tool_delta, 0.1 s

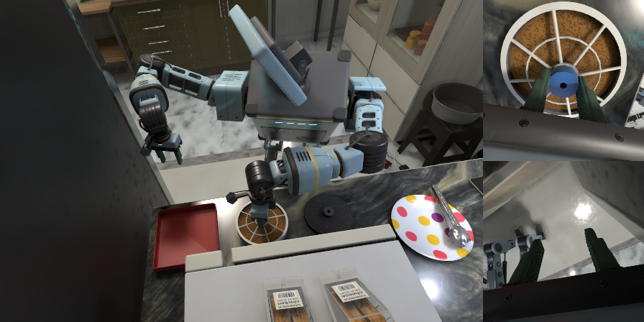R -320 737 666, 0 100 1, -98 0 19, 56. L 0 785 439, 0 100 0, 12 0 99, 34. Base. Camera 1703, -6 75 66, 100 8 0

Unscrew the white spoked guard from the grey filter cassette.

R500500500 L500500500500499499466 B500500500
